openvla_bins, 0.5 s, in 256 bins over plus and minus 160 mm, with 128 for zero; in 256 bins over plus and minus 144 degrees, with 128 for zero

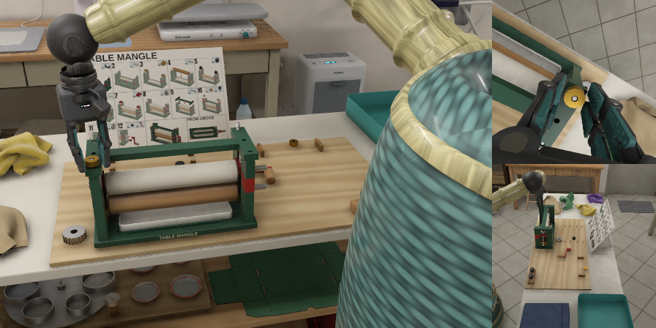R -303 -15 990, -1 87 49, -89 21 -39, 34. Base. Camera 706, 2 -87 -49

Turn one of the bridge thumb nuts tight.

128 128 128 128 128 128 23 128 128 128
